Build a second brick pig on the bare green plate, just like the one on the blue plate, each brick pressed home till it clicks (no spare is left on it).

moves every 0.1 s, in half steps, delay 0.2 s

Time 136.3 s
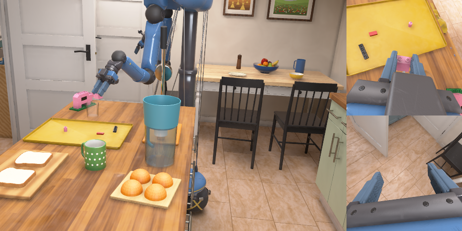C518 R434603967463567564561466571094e487613875 L410616659463569438415500552031e467612758

L459506596500496500500
L461506596500496500500
L461508596500496500500
L459510596502496500500
L459512596502496500500
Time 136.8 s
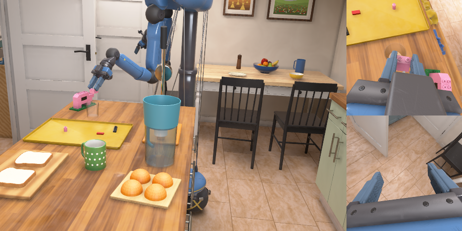C518 R434603967463567564561466571094e487613875 L399617687466569437412501548031e473613770

L459512596
L459514596500496500500
L463514589
L470512570502498500500
L479512547502498500500
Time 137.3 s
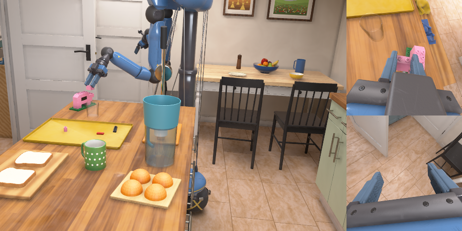C518 R434603967463567564561466571094e487613875 L388620714468569435410500544031e476613772

L486514530
L493514517
hold
hold
L500498500
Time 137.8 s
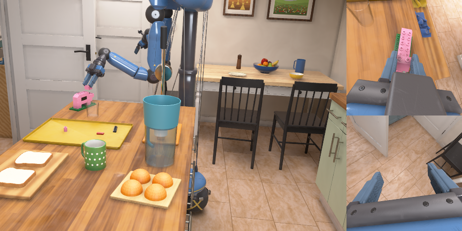C518 R434603967463567564561466571094e487613875 L383623726469569435410500543031e475613772

hold
hold
L500508500
L498516498
L498522498
L500524498
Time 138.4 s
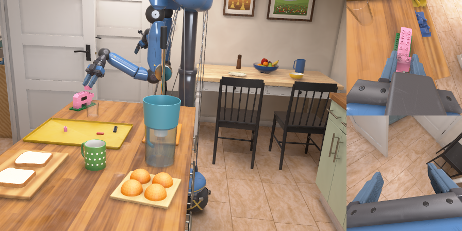C518 R434603967463567564561466571094e487613875 L383624727469569435410500543031e475613772

L500518498
L498508498
L500506498
L500504500
L500506500
